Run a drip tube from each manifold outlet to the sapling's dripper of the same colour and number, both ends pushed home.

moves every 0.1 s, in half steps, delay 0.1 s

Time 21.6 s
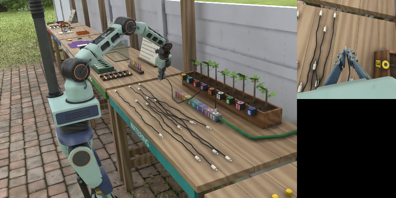C521 R506655755487588546569475568010e462553666

R547448419488478471500
R550454415490480474500
R550456415489480475500
R551458413488480473500
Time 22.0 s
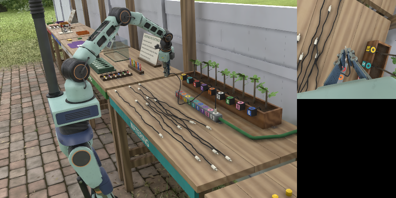C521 R516644738500593537551468580010e458540658

R553462414488480473500
R555466415489480475500
R558470411489482475500
R560474412490482474500
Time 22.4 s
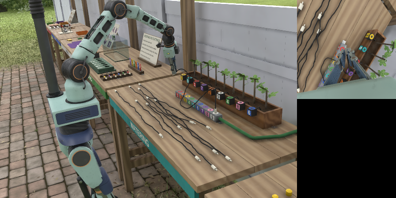C521 R528635719513594530531467589010e455531650

R559476414490480474500
R561480415490480474500
R564486413490480474500
R565490416490480474500
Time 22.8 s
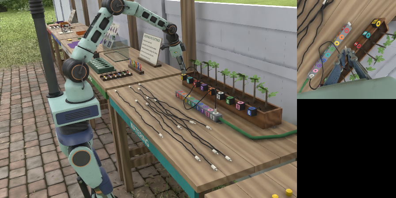C521 R541630699528592526511470595010e454526642

R566496418488480471500
R567502423488480471500
R568506427488478471500
R568514433488478471500
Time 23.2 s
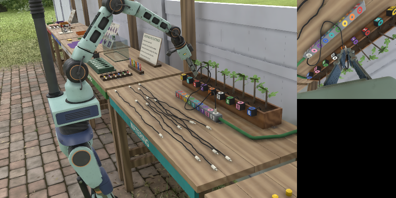C521 R555629682543587524491478597010e456524633

R563520440490480472500
R560528450491480470500
R560534458490480472500
R560544471491482476500
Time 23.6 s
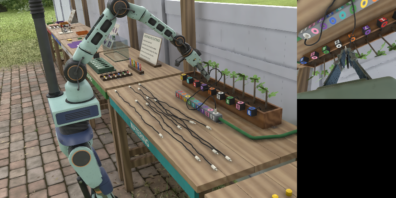C521 R569633669557578526471490595010e463528625

R558550483493486481500
R546546494495492488500
R531534502
R516518503
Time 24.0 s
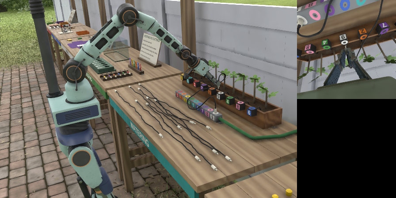C521 R581643664564572528460500592010e473537619

hold
hold
hold
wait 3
R499508502503500499500
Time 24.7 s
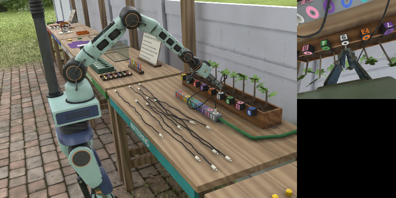C521 R583645664564571528460500592010e475540620

R499516502
R499520502
R499516502
R497516501
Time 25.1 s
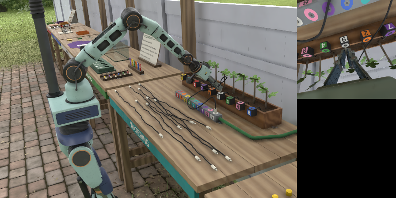C521 R583649665565571528460499592010e476541619

R498518499501500503500
R496522499501500504500
R494528498498500506500
R492532498498500508500
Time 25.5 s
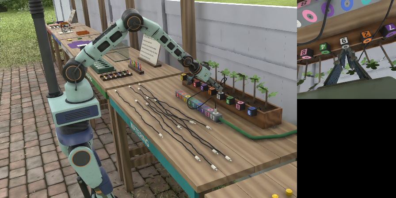C521 R584650665565570529460499592010e477543619

R490534497497500510500
R490542497496500511500
R488548498496500513500
R488556498495500515500
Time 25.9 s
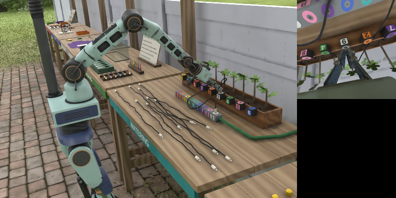C521 R584651665565570529461499592010e478544619

R487562496
R488562498495500515500
R487566496494500517500
R487568496
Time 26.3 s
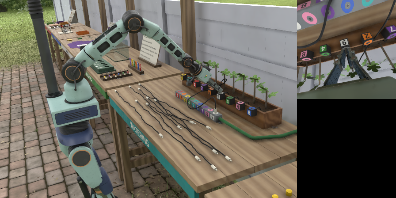C521 R583652665565571529461499592011e478545620

R487562496
R492530498498500508500
R498500499500500500500
R500494500501500498500
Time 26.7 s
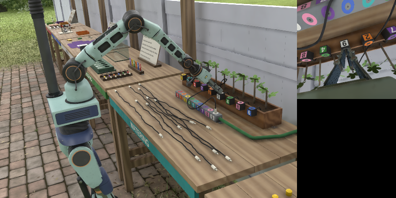C521 R583653665565571529461499592010e478545620

R500492500
hold
hold
R500492500501500498513
hold
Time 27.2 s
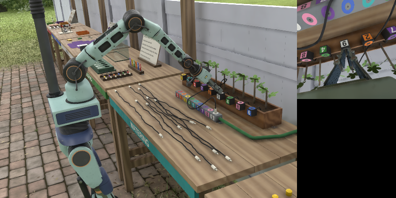C521 R583653665565571529461499592010e478544619

hold
hold
hold
hold
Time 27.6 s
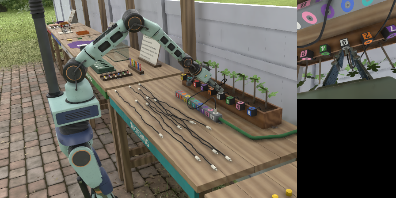C521 R584652665565570529461499592024e478544619

R492494498
R480480491
R463462486499500502500
R446450485501502504500
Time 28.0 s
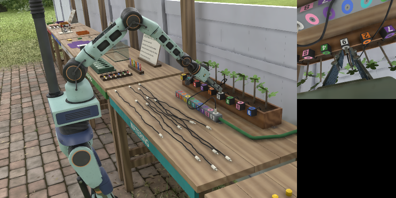C521 R581649664565570529461499592024e476541619

R442448490505508512500
R442454498508516521500
R443464509510520528500
R442468517510522528500
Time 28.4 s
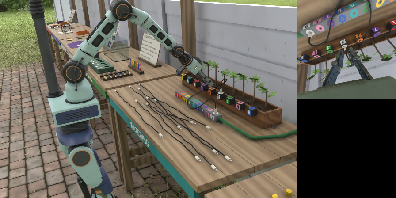C521 R568638662560576527469491595024e466529618

R441470521510522528500
R436474528512520529500
R434480536511520531500
R432484541511522531500
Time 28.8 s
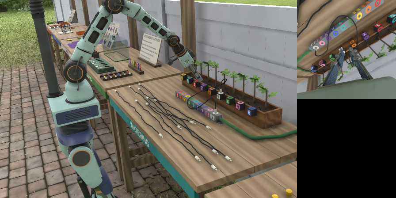C521 R555632667547585525487478597024e456522623

R430488549510522528500
R428492553510520528500
R429496557510520528500
R428500561512522529500
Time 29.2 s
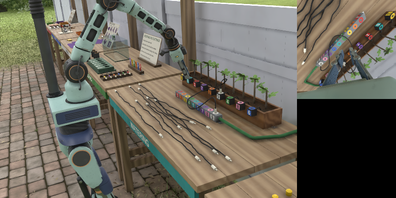C521 R539630678532591526508470595024e450519629

R426506567512520529500
R425510570512520529500
R426514573510520526500
R425516577510520526500
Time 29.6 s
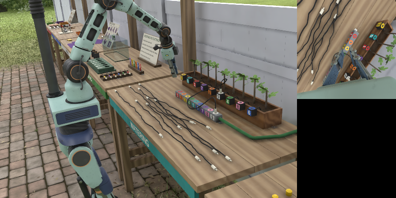C521 R523631693517594530530466589024e447519633

R427518575510520526500
R429522576512518527500
R431526579512518527500
R436528576510520526500
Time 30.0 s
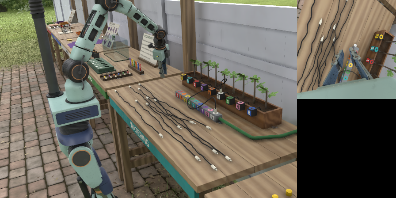C521 R507635709503593536549467581024e447520639

R435530578510520526500
R436534576510518526500
R437538578512520527500e526530523
R441540578512520527500e531534522
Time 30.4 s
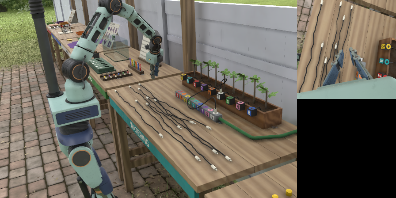C521 R493642726490590543566473570024e450525646

R443542574512520527500e533538523
R445546573512522527500e534544524
R450548570512522527500
R456548564512520527500
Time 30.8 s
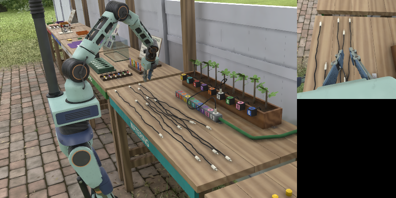C521 R481652742480583553581484556024e457534651

R461552557512520527500
R470552547512522527500
R478550537510518522500
R485544527506510513500
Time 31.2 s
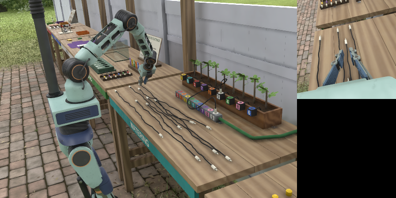C521 R473663754473573563591498542024e466546655

R492528518
R498512508502502501500
hold
hold
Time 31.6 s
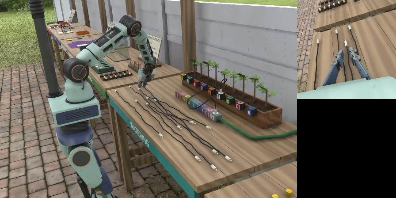C521 R471669758472571565592500539024e470554656

hold
hold
R493504515500500500497
R488510532
R481518546500502500500
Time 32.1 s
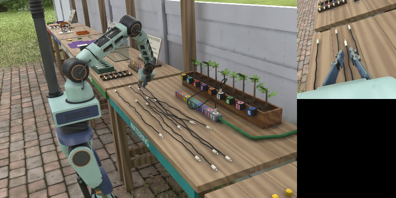C521 R471669758472571565592500539024e470555657

R480524550
R482526544
R488526532
R494524517
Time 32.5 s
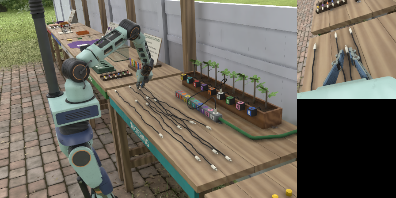C521 R467674768473571565592500539021e468561665

R498520506
R499510502
R498506499500502500480
hold
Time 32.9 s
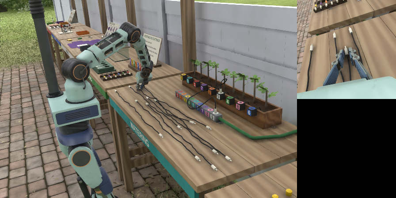C521 R466677771473571566592500538020e468564666

hold
hold
hold
hold
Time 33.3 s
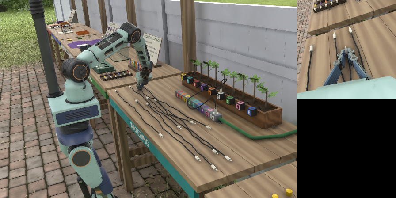C521 R466677771473570566593500538011e468564666

hold
hold
R503492499497496495500
R507478498494490487500
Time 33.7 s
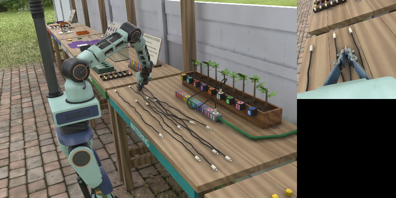C521 R466677771473570566593500538010e468564666

R509462499492484480500
R509454497489480475500
R512450495488478473500
R515448492488480473500
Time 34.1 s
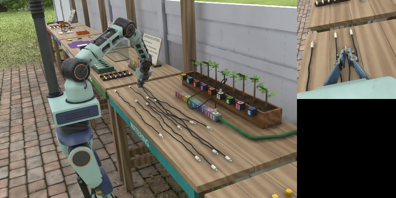C521 R467672770476576560589492546010e460556670

R518446491488480471500
R520446490488478471500
R520446490488478473500
R523446488488480473500
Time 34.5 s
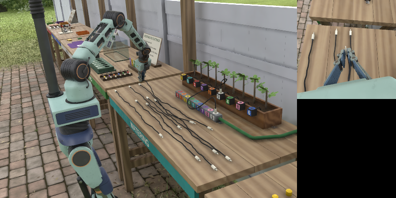C521 R471660769484585550577479560010e447545673

R527448488488480473500
R531450489488478471500
R535452490488478471500
R537452489488478471500
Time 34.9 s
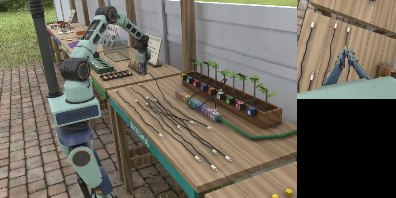C521 R477647766497592540558470575010e439539674

R540456488488478473500
R544460489488478473500
R545464489488480473500
R549466493488480471500
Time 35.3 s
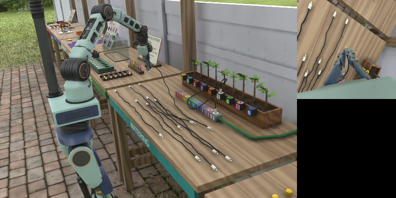C521 R485637763510594532538467586010e434537674

R552470494488478471500
R555476492488478471500
R557482493490478472500
R558486496490480472500
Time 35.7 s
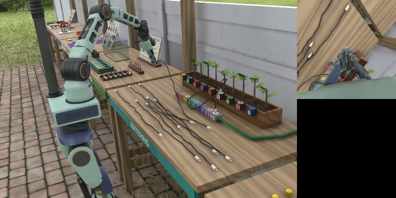C521 R497631762525593527517469594010e431537675

R561490499488480471500
R561496501488478471500
R563504501488478471500
R563508501490478472500
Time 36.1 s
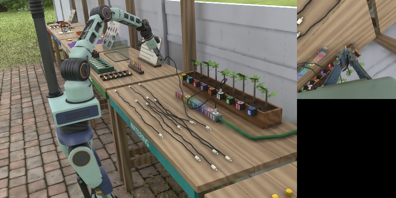C521 R509629761540588524495475597010e432539677

R561514505490478472500
R561520505488480471500
R559528506488478471500
R556534510490478474500
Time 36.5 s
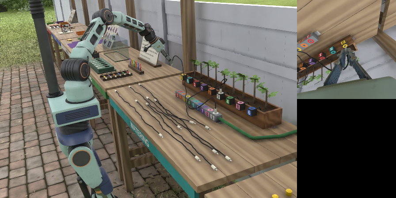C521 R523631762554580525475487596010e433545681

R559544513491482476500
R560550515493486481500
R548546513497492489500
R530532510
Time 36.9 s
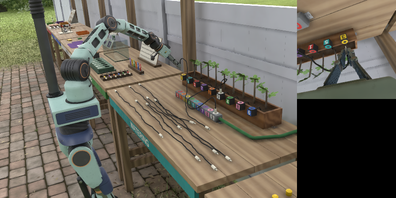C521 R536641765563572527461499592010e437556686

R515516505
hold
hold
hold
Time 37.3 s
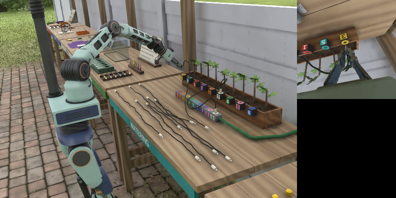C521 R540645766565571528460500592010e440562687

hold
hold
hold
hold
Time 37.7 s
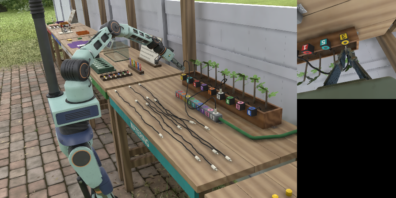C521 R540645766564571528460500592010e440561687

hold
hold
hold
hold
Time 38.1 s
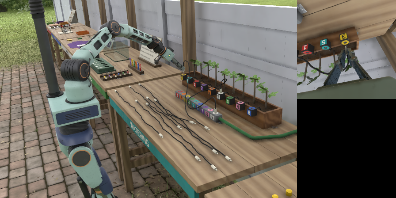C521 R540645766564571528460500592010e440561687

hold
hold
R496510501
R493520502
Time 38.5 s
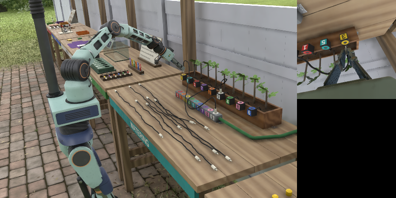C521 R540645766564571528460500592010e440561687

R495522503
R500518500
R501516498
R499518497
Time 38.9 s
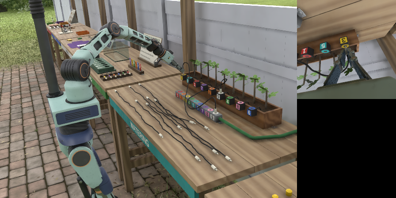C521 R539649766564571528460500592010e439564688

R497524497497502503500
R495530496
R495536496494500506500
R496538494
